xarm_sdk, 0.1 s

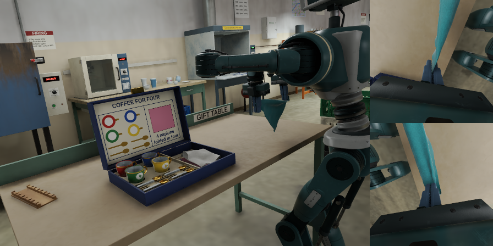R 306 -147 196, -10 0 -100, 100 1 -10, 2. L 301 107 184, 1 -10 -100, -100 -2 -1, 2. Base. Camera -374 1139 449, 73 -64 -24, -67 -73 -10
right.set_servo_cartesian([305.5, -147.4, 195.6, -174.4, -0.2, 90.7])
right.set_gripper_position(16)
left.set_servo_cartesian([301.3, 107.3, 184.0, -179.6, -5.7, -88.9])
left.set_gripper_position(17)
base.move(0.0, 0.0, 0.0)

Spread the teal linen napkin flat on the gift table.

right.set_servo_cartesian([317.5, -147.8, 180.4, -174.6, -0.1, 90.7])
right.set_gripper_position(0)
left.set_servo_cartesian([312.5, 108.1, 169.8, -179.6, -5.7, -88.8])
left.set_gripper_position(37)
base.move(-0.2, 0.1, 0.0)
